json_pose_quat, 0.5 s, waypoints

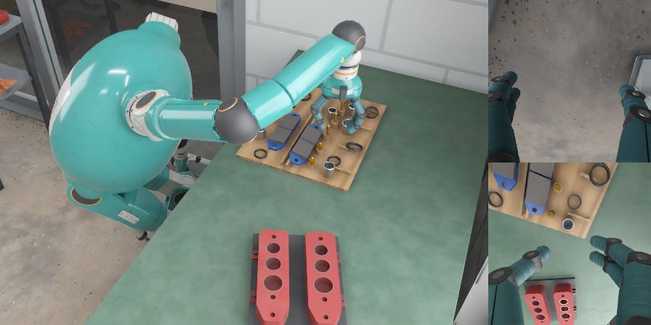R 530 -309 1028, 1 0 -100, 99 -14 1, 52, tips 0 -35 146, 12 34 147, -12 34 147. L 85 354 217, 0 0 -100, 0 -100 0, 126, tips 0 75 145, 12 -74 147, -12 -74 147. Base. Camera 243 -1272 1812, 5 73 -68, 100 -7 0
{"right": {"position": [0.530, -0.309, 1.028], "rotation": [0.004, 0.754, 0.657, 0.002], "gripper": 0.052, "thumb": [0.000, -0.035, 0.146], "index": [0.012, 0.034, 0.147], "middle": [-0.012, 0.034, 0.147]}, "left": {"position": [0.085, 0.354, 0.217], "rotation": [0.002, -1.000, 0.000, 0.001], "gripper": 0.126, "thumb": [0.000, 0.075, 0.145], "index": [0.012, -0.074, 0.147], "middle": [-0.012, -0.074, 0.147]}, "base": [0.000, 0.000, 0.000]}

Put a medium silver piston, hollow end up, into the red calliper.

{"right": {"position": [0.528, -0.309, 0.893], "rotation": [0.004, 0.751, 0.660, 0.002]}}
